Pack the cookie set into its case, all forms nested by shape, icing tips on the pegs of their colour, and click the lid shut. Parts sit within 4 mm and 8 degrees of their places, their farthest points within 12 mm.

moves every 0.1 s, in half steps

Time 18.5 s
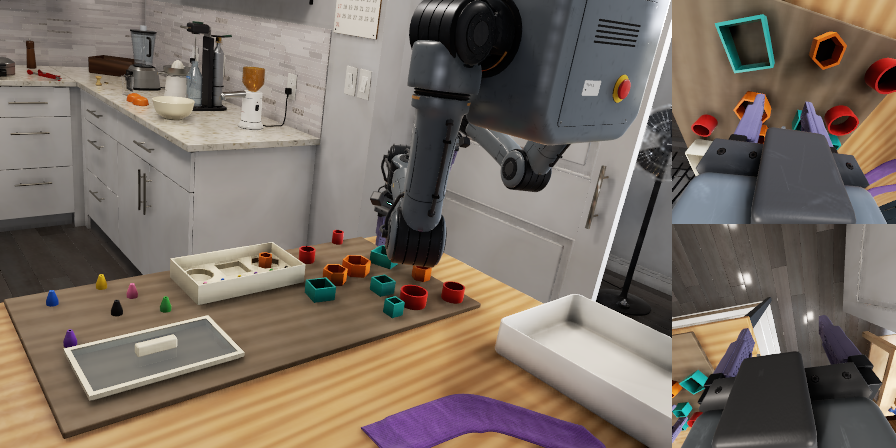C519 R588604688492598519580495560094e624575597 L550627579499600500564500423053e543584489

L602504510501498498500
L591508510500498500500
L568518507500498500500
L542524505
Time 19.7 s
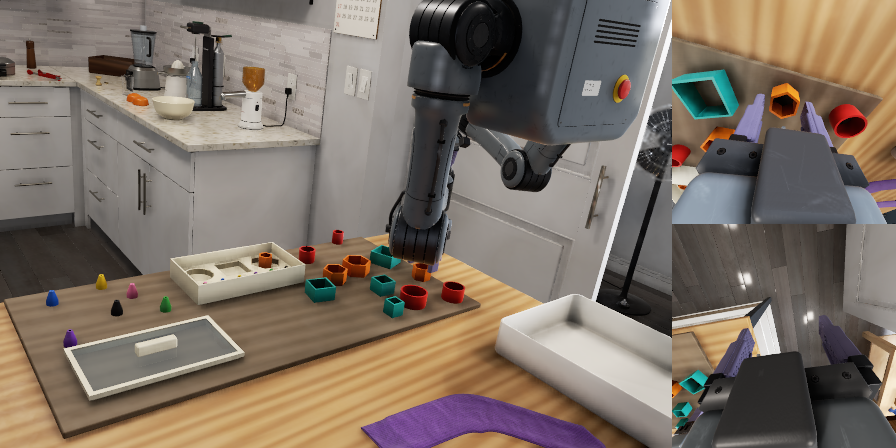C519 R588604688492598519580495560094e624575597 L568638581500600500565500424053e545584493

L498524499
L500512500
hold
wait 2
L500500500500500500481
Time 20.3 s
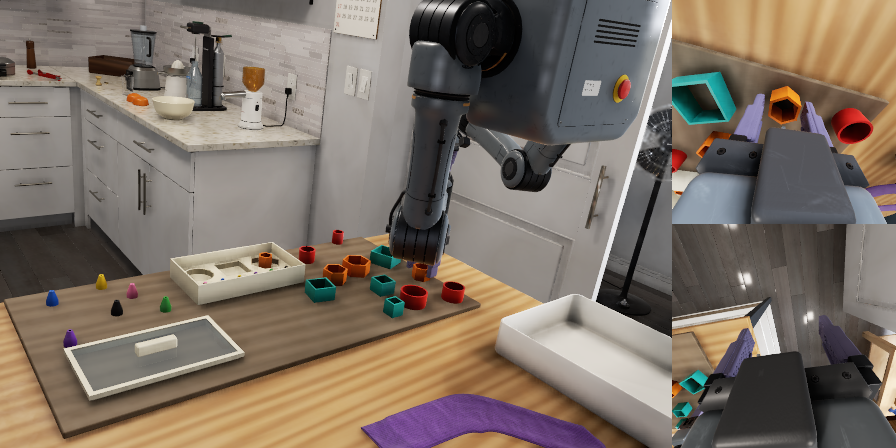C519 R588604688492598519580495560094e624575597 L568640581500600500565500424053e545584493

hold
hold
hold
hold
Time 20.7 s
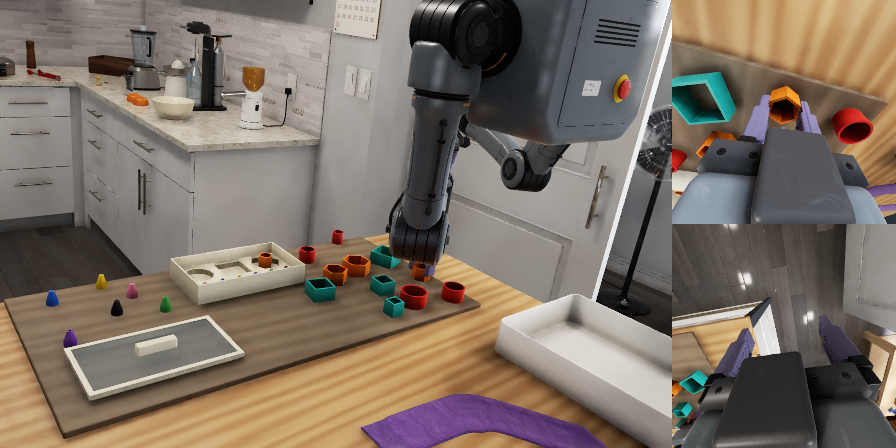C519 R588604688492598519580495560094e624575597 L568640581500600500565500424039e545584493

hold
L500498500
L500496500
L500478500
L500448500
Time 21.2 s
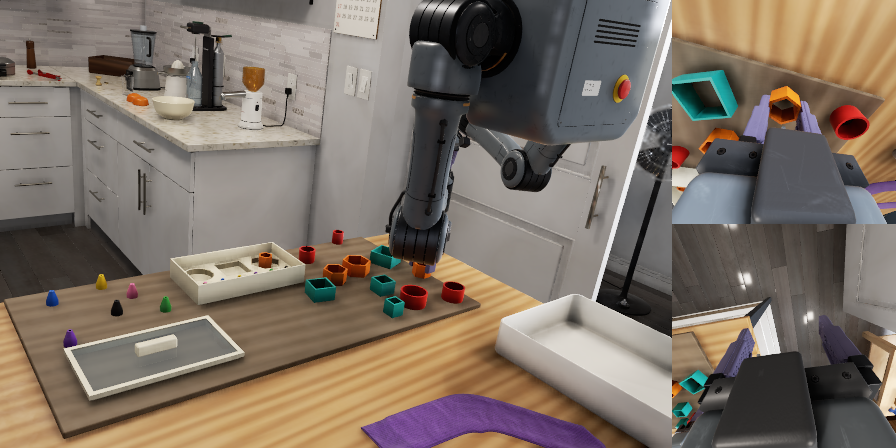C519 R588604688492598519580495560094e624575597 L568636580500600500565500424039e545584493

L486430500
L460426496500502500500
L432442493
L409470490497504501500
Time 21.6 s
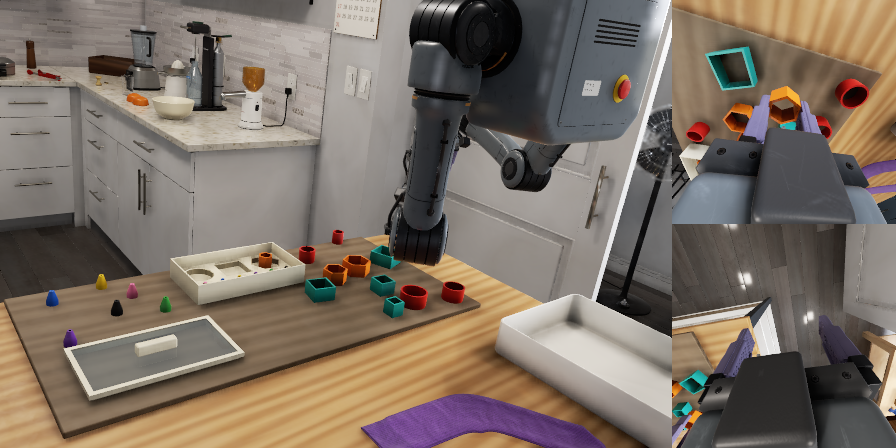C519 R588604688492598519580495560094e624575597 L557622580501600501564500423039e544584491

L398490490
L395498491
L396500489502502501500
L396500489e490500496
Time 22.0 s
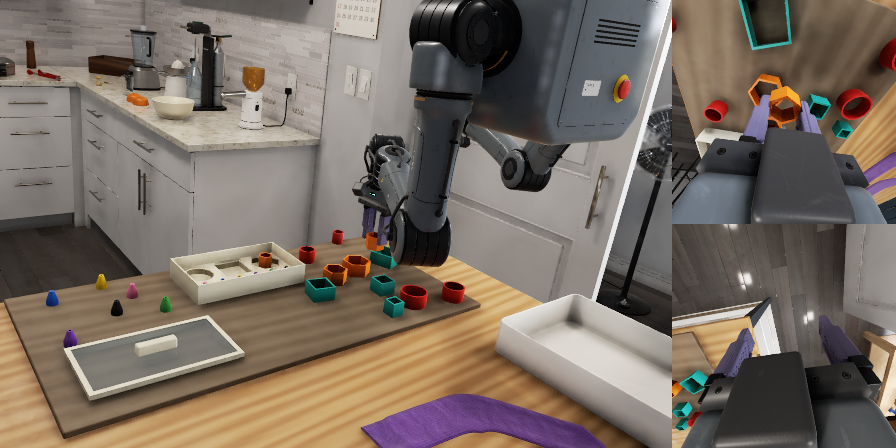C519 R588604688491598519580495560094e624575597 L534622577501600500563500422039e545584489

L395500491499502502500
L393500490499502502500
L395498491
L396500489499502502500
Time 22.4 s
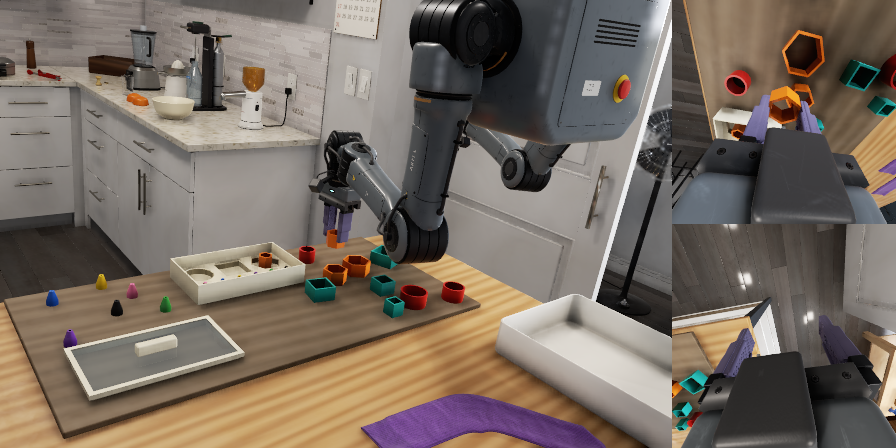C519 R588604688492598519580495560094e624575597 L510622575501600500562499422039e543584492

L395500491499504502500
L395500491
L396500489502502501500
L396502489
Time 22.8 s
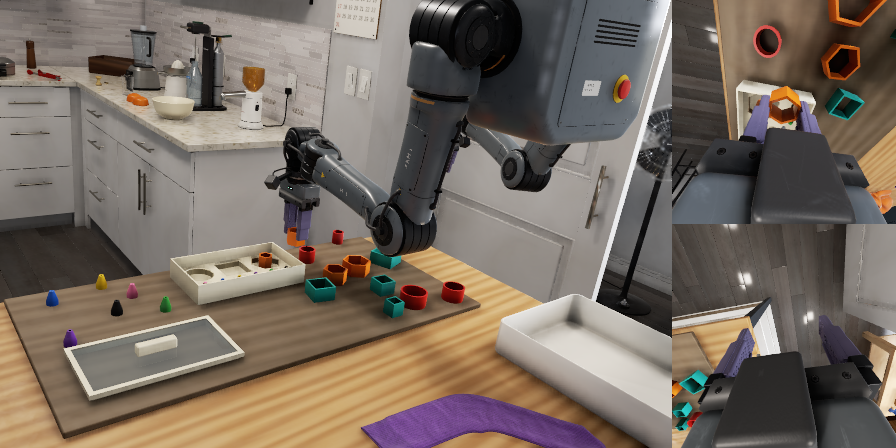C519 R588604688492598519580495560094e624575597 L487622573501600500560500420039e538583498

L407508491499502502500
L427518492499502502500
L455524496
L482522498
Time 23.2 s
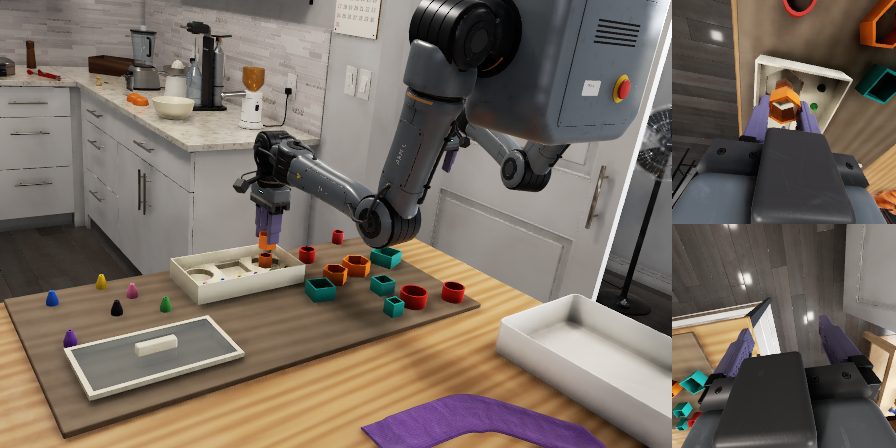C519 R588604688492598519580495560094e624575597 L473626572500600500559500419039e532582503

L498516499
L501512498
L500508500
hold
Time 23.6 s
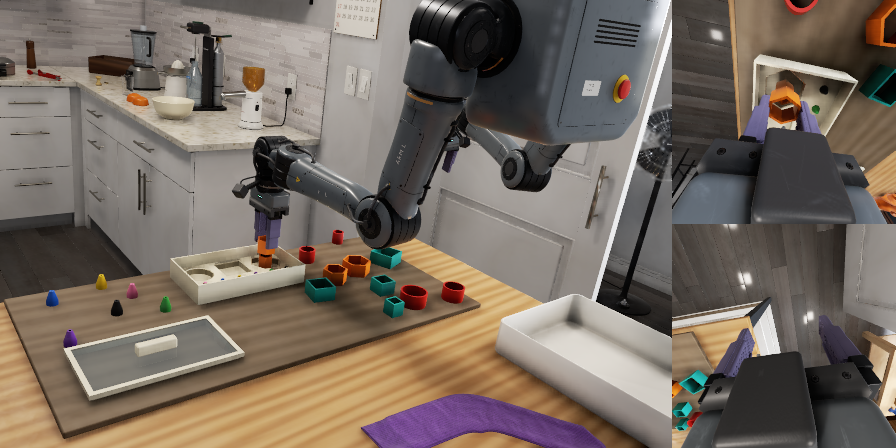C519 R588604688492598519580495560094e624575597 L473628571500600500559500419039e532582503

hold
hold
L500506500500502500500
L500512500
L500520500
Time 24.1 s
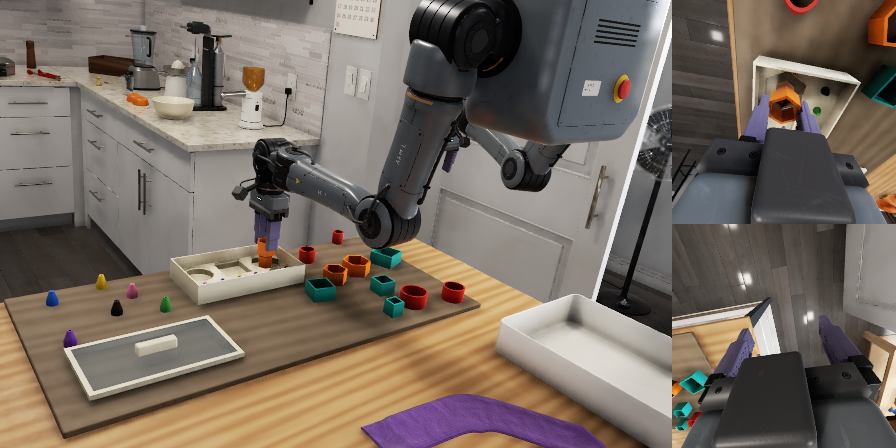C519 R588604688492598519580495560094e624575597 L473630572500600500559500419039e532582503

L500526500
L500530500
L500532500
L500528500
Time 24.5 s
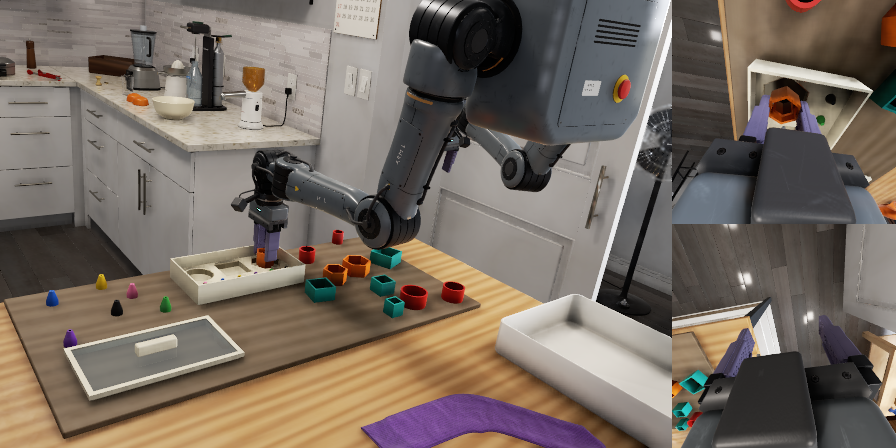C519 R588604688492598519580495560094e624575597 L473637572500600500559500419039e531582502

L500520500
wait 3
L500500500500500500523
hold
hold
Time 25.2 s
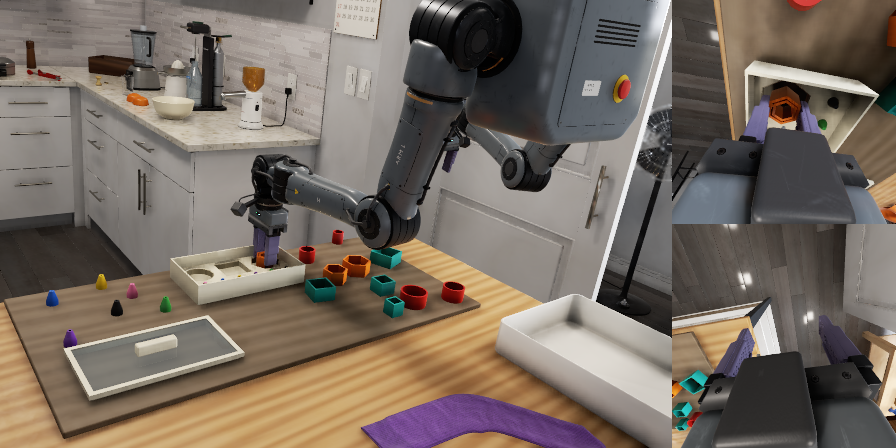C519 R588604688492598519580495560094e624575597 L473638572500600500559500419039e531582502

hold
hold
hold
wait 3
L500496500
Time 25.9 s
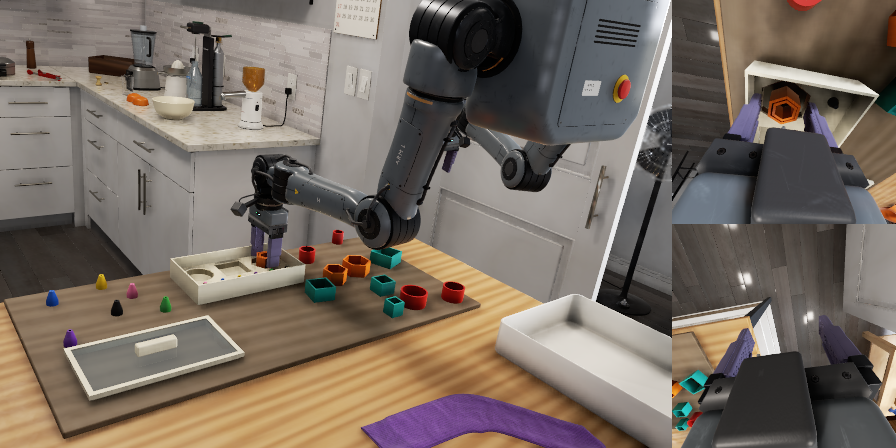C519 R588604688492598519580495560094e624575597 L473639572500600500559500419062e531582502

L500482500
L500460500
L515450498500506500500
L541454495500520500500
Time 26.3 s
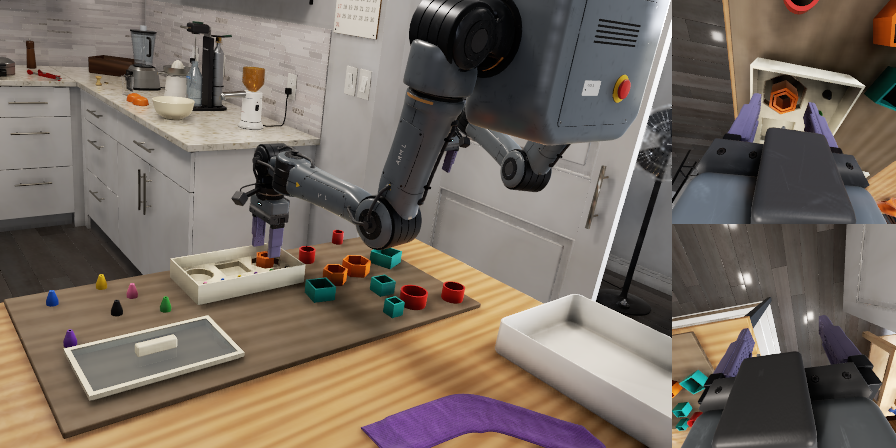C519 R588604688491598519580495560094e624575597 L474631571500600500557500418062e533582502

L568470489500526500500
L585486485500522500500
L592496485498520499500
L594500486498522499500
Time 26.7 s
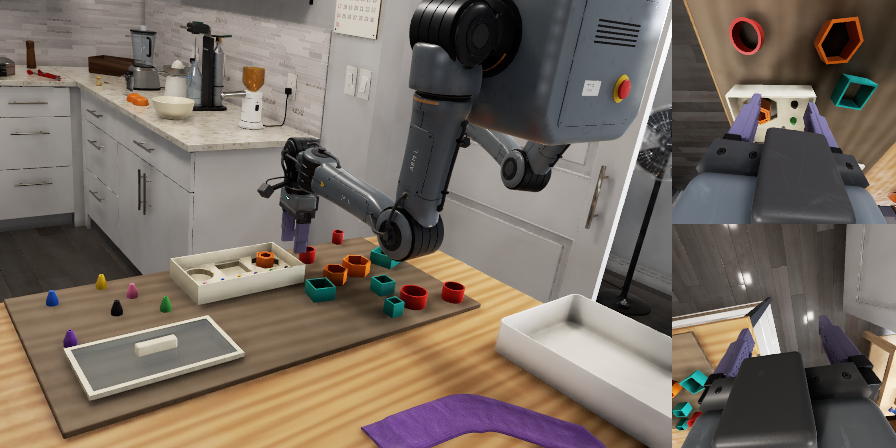C519 R588604688492598519580495560094e624575597 L492627568500600500542500409062e542584494

L593502487500522500500e535502449
L592506485501520498500e530500448
L577512487501520498500
L552520492500518500500
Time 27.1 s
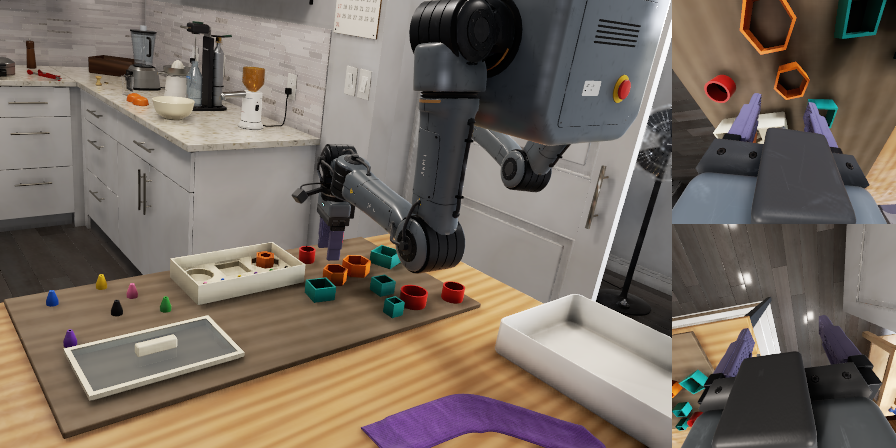C519 R588604687492598519580495560094e624575597 L511628565500600500526500404062e549584483

L528522496498514499500
L508522498
L502516501
L500506500
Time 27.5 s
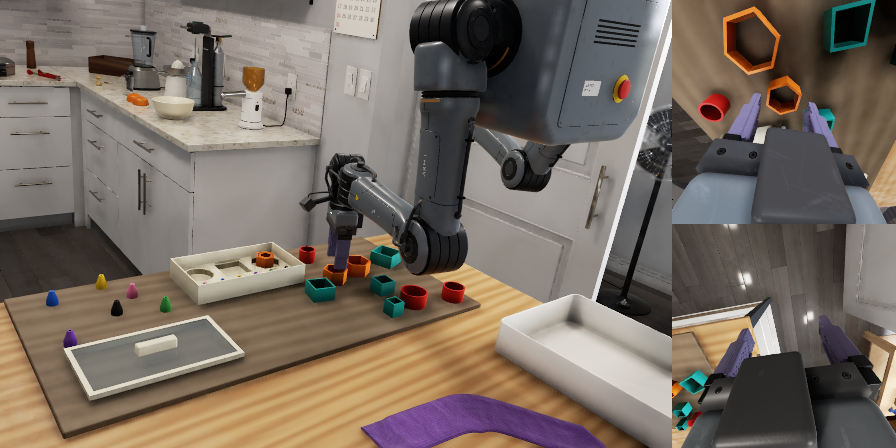C519 R588604688492598519580495560094e624575597 L515632565500600499520500402062e549584482

hold
hold
L500520500
L497538501503502499500
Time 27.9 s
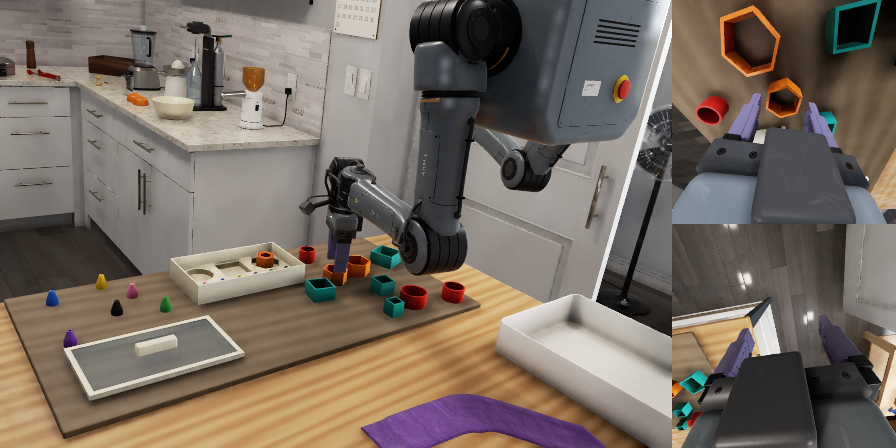C519 R588604688492598519580495560094e624575597 L515636565500600500520500402062e549584481

L498536499
L500524500
L499512502
hold
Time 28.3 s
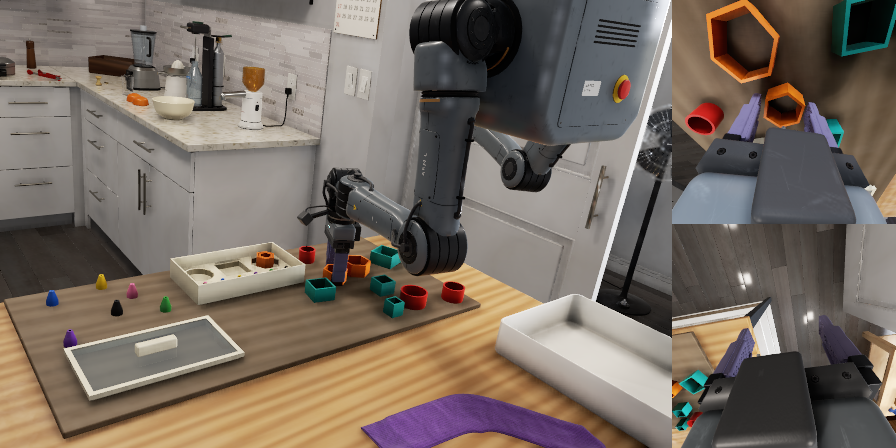C519 R588604688492598519580495560094e624575597 L515640565500600501519501402062e548584481

hold
hold
L500500500500500500483
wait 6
L500500500500500500495
L500498500
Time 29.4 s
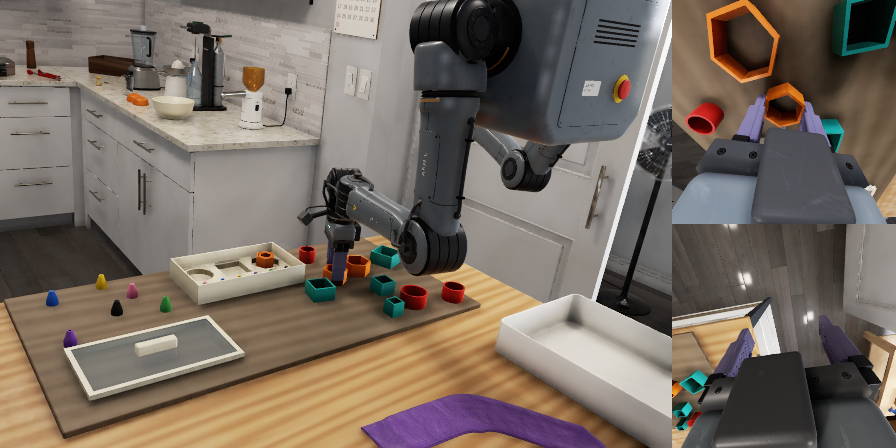C519 R588604688492598519580495560094e624575597 L515640565500600501519501402049e548584481

L500494500
L500486500
L501474498
L501458498
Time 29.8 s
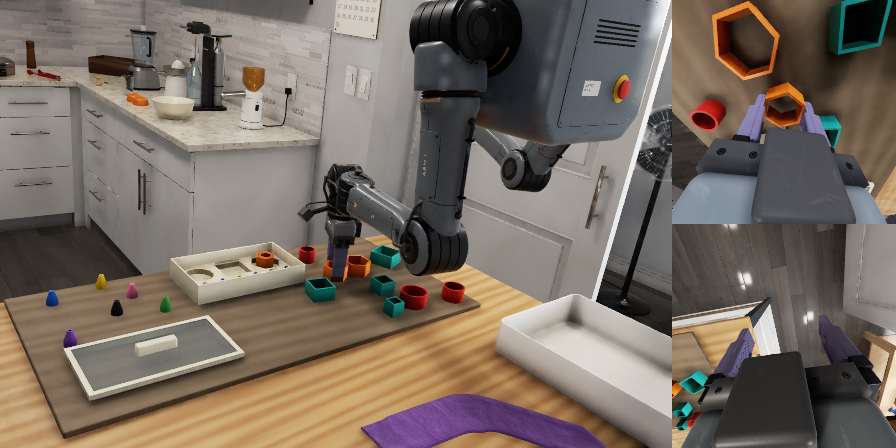C519 R588604688492598519580495560094e624575597 L515637565500600501519501402049e549584481

L500440500
L485438505500492500500
L460446508500480500500
L434462511498474499500
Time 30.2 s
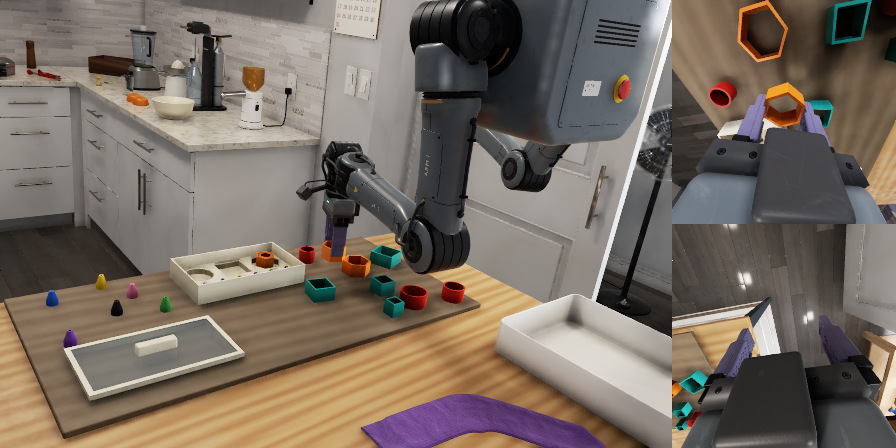C519 R588604688492598519580495560094e624575597 L511624566500600501526501404049e550584485

L416482513497476501500
L408494515499478502500
L404498513499478502500
L406502514500480500500
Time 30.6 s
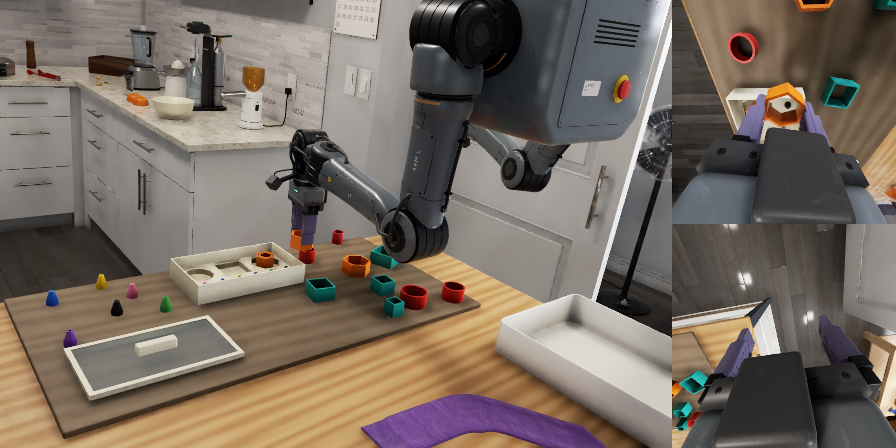C519 R588604688492598519580495560094e624575597 L491622569500600500543500410049e542584496

L406506514502480501500
L422510512501480503500
L448516508499480502500
L475520503500486500500
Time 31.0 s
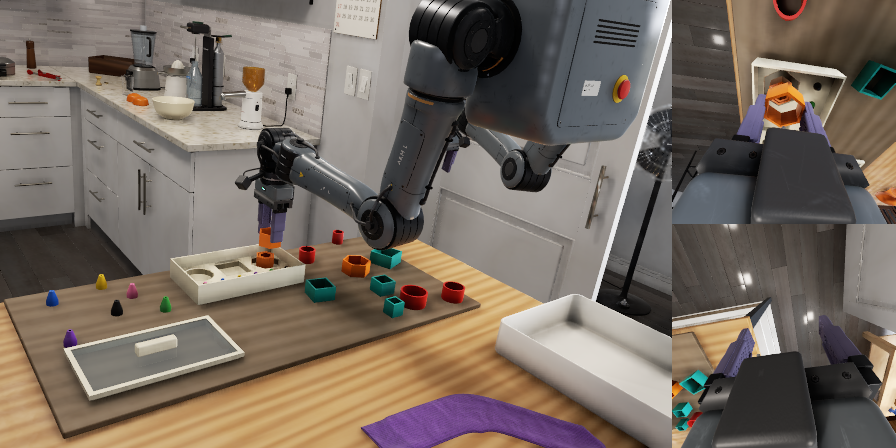C519 R588604688492598519580495560094e624575597 L474624571500600500557500418049e532582503

L491520499500494500500
L498518499
L502512501
L502508501
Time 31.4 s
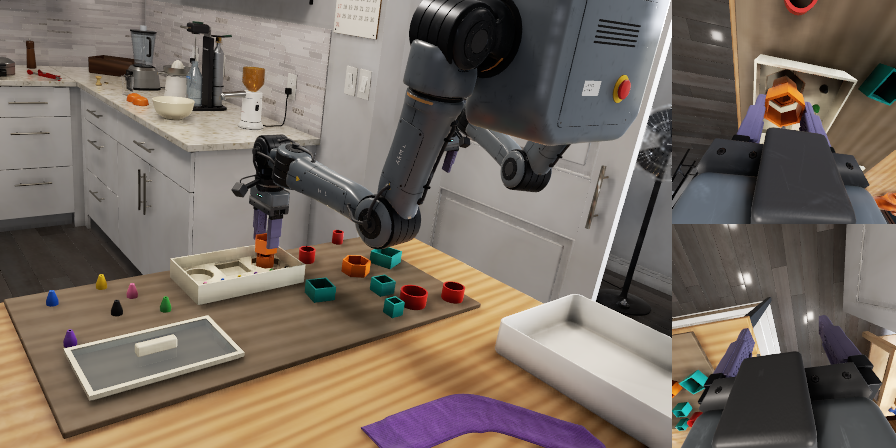C519 R588604688492598519580495560094e624575597 L473628572500600500559500419049e532582503

hold
hold
hold
L500506500
L502512501
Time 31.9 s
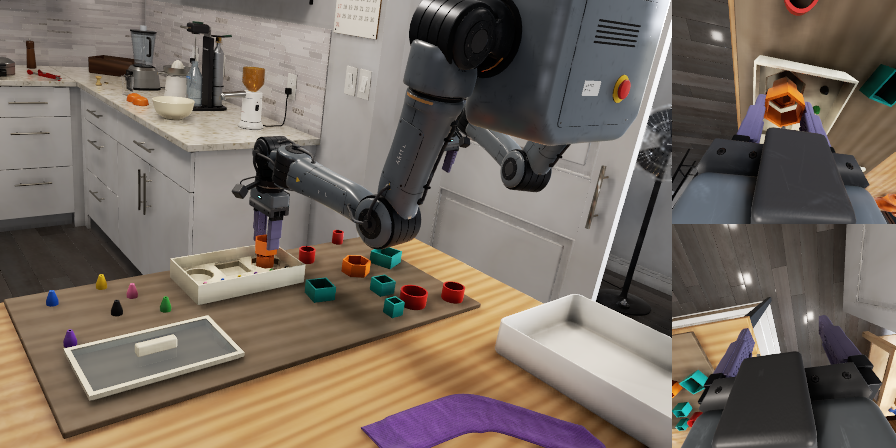C519 R588604688492598519580495560094e624575597 L473629572500600500559500419049e532582503

L502520501
L500526500
L500530500
L500530500
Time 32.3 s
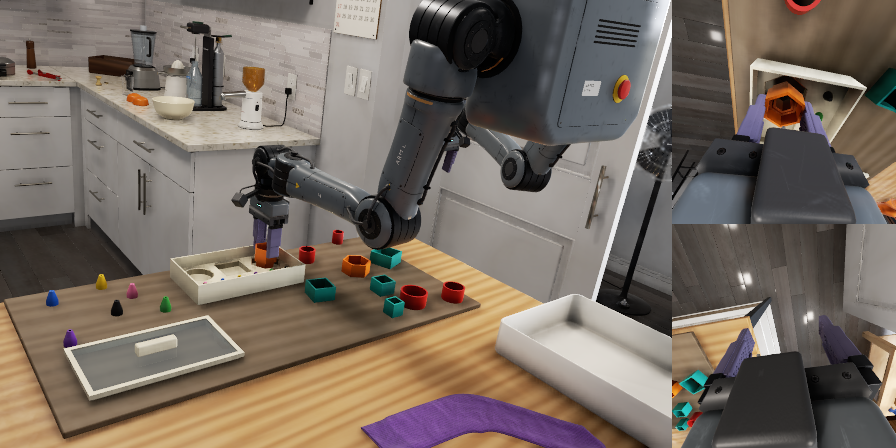C519 R588604688492598519580495560094e624575597 L474634572500600500559500419049e532582503

L500526500
L500520500
hold
L500502500
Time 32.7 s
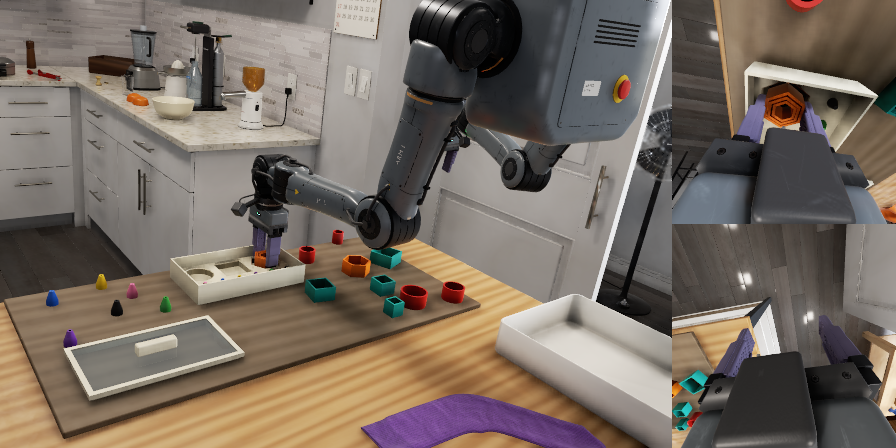C519 R588604688492598519580495560094e624575597 L473639572500600500559500419049e532582502

hold
hold
L500500500500500500513
hold
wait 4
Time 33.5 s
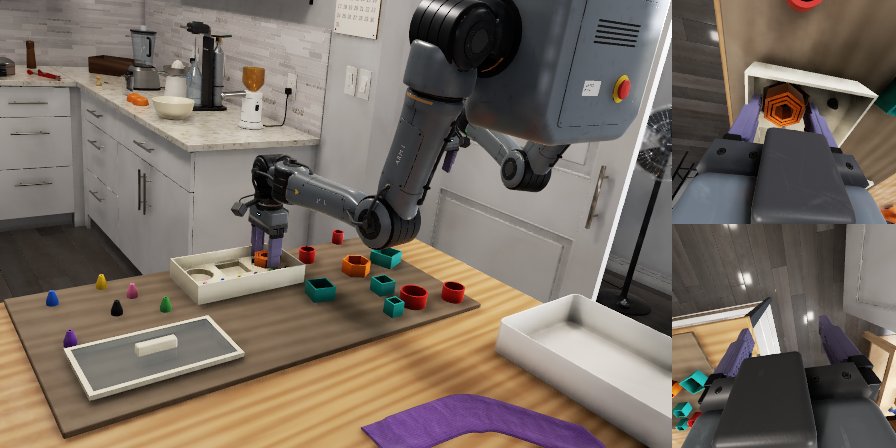C519 R588604688492598519580495560094e624575597 L473639572500600500559500419062e532582502

hold
L500496500
L500482500
L500460500
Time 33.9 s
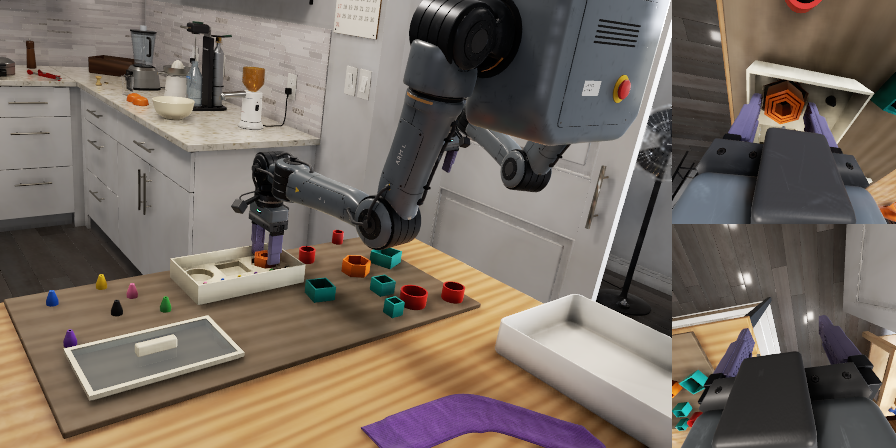C519 R588604688492598519580495560094e624575597 L474636572500600500559500419062e532582502

L517450503500508500500
L545454507500520500500
L571468511500524500500
L588486515500522500500
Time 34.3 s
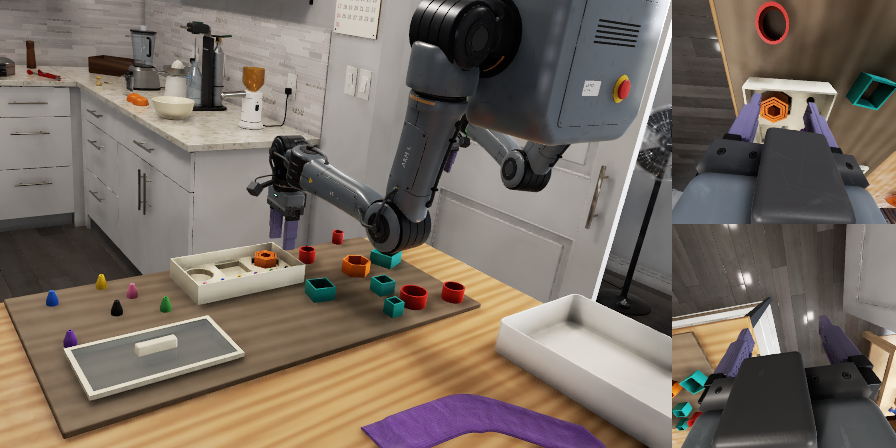C519 R588604688492598519580495560094e624575597 L485627574500600500547500412062e536583501

L595496515500520500500
L596500516498522499500
L596500516498522499500
L595500517500522500500
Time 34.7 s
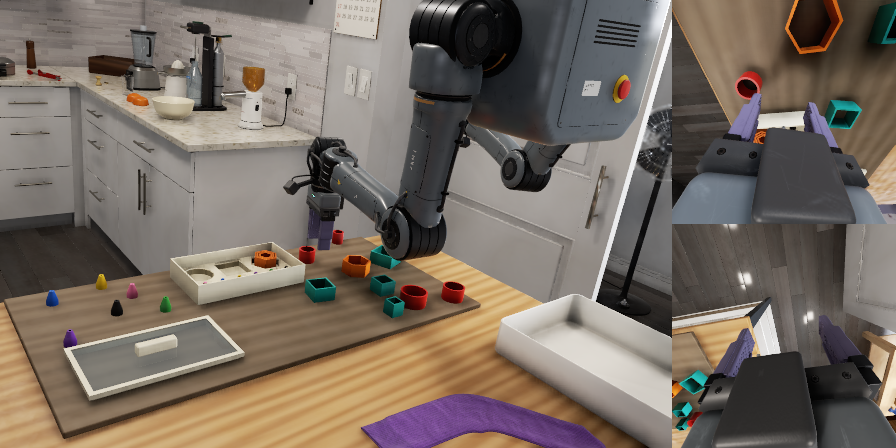C519 R588604688492598519580495560094e624575597 L506627577499600499532500405062e543584496

L596504516501522498500e513502480
L596506516501520498500e510500485
L581512513500518500500
L555518511500518500500
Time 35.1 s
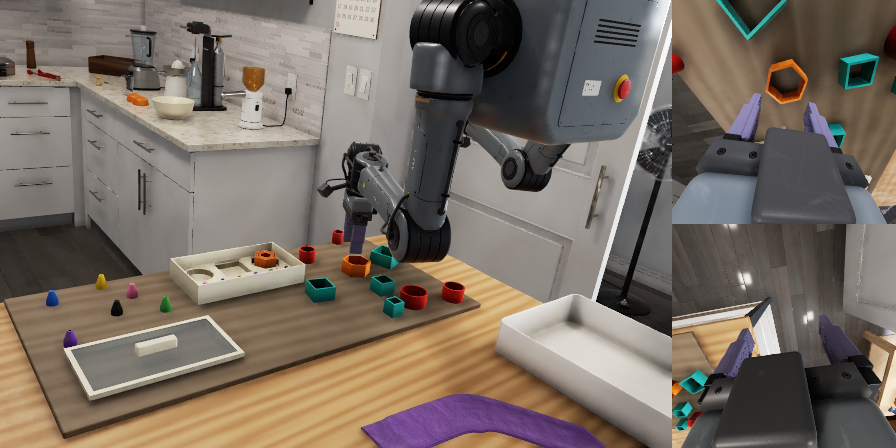C519 R588604688492598519580495560094e624575597 L526629580499600500517500401062e544584492

L528522504501514498500
L511522502501508498500
L502516501
hold
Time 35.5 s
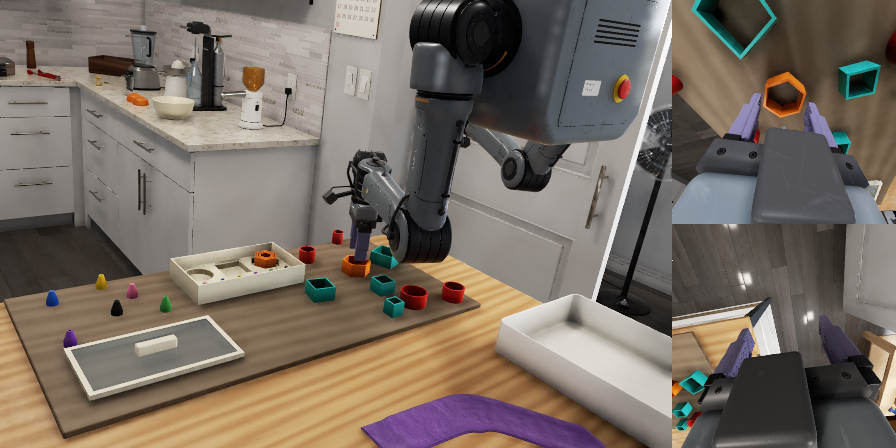C519 R588604688492598519580495560094e624575597 L528633580500600500512500401062e545584492

hold
hold
L500500500500500500511
hold
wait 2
